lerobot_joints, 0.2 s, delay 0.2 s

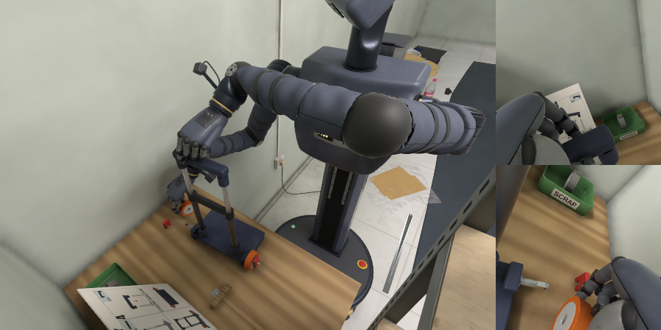R joints -15 25 17 126 19 -80 17, 403 -389 804, -1 0 -100, 95 -30 -1, 38, tips 15 5 125, 15 74 125, 7 43 70, -9 40 62, -21 39 56. L joints 115 -15 -89 92 63 -86 119, 428 -247 1132, 20 -31 -93, -98 -6 -19, 9, tips 17 -32 122, 15 -66 125, 6 -45 63, -10 -43 56, -22 -42 51. Torso joints 678. Base. Camera 715 182 1545, -56 -47 -68, -60 80 -6
{"right_j1.pos": -14.6, "right_j2.pos": 24.8, "right_j3.pos": 17.5, "right_j4.pos": 125.7, "right_j5.pos": 19.1, "right_j6.pos": -80.1, "right_j7.pos": 17.2, "right_grip.pos": 40, "right_thumb_x.pos": 15.1, "right_thumb_y.pos": 5.4, "right_thumb_z.pos": 124.6, "right_index_x.pos": 14.9, "right_index_y.pos": 73.6, "right_index_z.pos": 125.3, "right_middle_x.pos": 6.6, "right_middle_y.pos": 43.5, "right_middle_z.pos": 70.0, "right_ring_x.pos": -9.5, "right_ring_y.pos": 40.1, "right_ring_z.pos": 62.1, "right_little_x.pos": -20.5, "right_little_y.pos": 39.3, "right_little_z.pos": 55.5, "left_j1.pos": 115.2, "left_j2.pos": -14.6, "left_j3.pos": -88.9, "left_j4.pos": 92.0, "left_j5.pos": 63.0, "left_j6.pos": -86.2, "left_j7.pos": 118.6, "left_grip.pos": 9, "left_thumb_x.pos": 16.6, "left_thumb_y.pos": -31.7, "left_thumb_z.pos": 122.5, "left_index_x.pos": 15.2, "left_index_y.pos": -65.6, "left_index_z.pos": 125.1, "left_middle_x.pos": 6.4, "left_middle_y.pos": -45.1, "left_middle_z.pos": 62.7, "left_ring_x.pos": -10.4, "left_ring_y.pos": -42.8, "left_ring_z.pos": 55.9, "left_little_x.pos": -21.9, "left_little_y.pos": -41.6, "left_little_z.pos": 51.1, "t1.pos": 677.5, "forward.pos": 0.0, "left.pos": 0.0, "turn_left.pos": 0.0}

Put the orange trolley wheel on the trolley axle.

{"right_j1.pos": -10.1, "right_j2.pos": 31.2, "right_j3.pos": 14.0, "right_j4.pos": 116.1, "right_j5.pos": 32.3, "right_j6.pos": -73.2, "right_j7.pos": 3.7, "right_grip.pos": 25, "right_thumb_x.pos": 15.8, "right_thumb_y.pos": 17.2, "right_thumb_z.pos": 124.6, "right_index_x.pos": 16.1, "right_index_y.pos": 62.1, "right_index_z.pos": 123.4, "right_middle_x.pos": 6.6, "right_middle_y.pos": 43.5, "right_middle_z.pos": 65.0, "right_ring_x.pos": -10.4, "right_ring_y.pos": 39.9, "right_ring_z.pos": 57.6, "right_little_x.pos": -20.9, "right_little_y.pos": 40.2, "right_little_z.pos": 52.4, "left_j1.pos": 114.4, "left_j2.pos": -15.0, "left_j3.pos": -89.9, "left_j4.pos": 91.7, "left_j5.pos": 63.0, "left_j6.pos": -85.8, "left_j7.pos": 118.6, "left_grip.pos": 0, "left_thumb_x.pos": 20.2, "left_thumb_y.pos": -68.8, "left_thumb_z.pos": 104.0, "left_index_x.pos": 24.3, "left_index_y.pos": -22.4, "left_index_z.pos": 101.2, "left_middle_x.pos": 6.4, "left_middle_y.pos": -45.1, "left_middle_z.pos": 62.7, "left_ring_x.pos": -10.6, "left_ring_y.pos": -43.1, "left_ring_z.pos": 55.7, "left_little_x.pos": -21.5, "left_little_y.pos": -41.5, "left_little_z.pos": 51.0, "t1.pos": 676.9, "forward.pos": 0.0, "left.pos": 0.0, "turn_left.pos": 0.0}
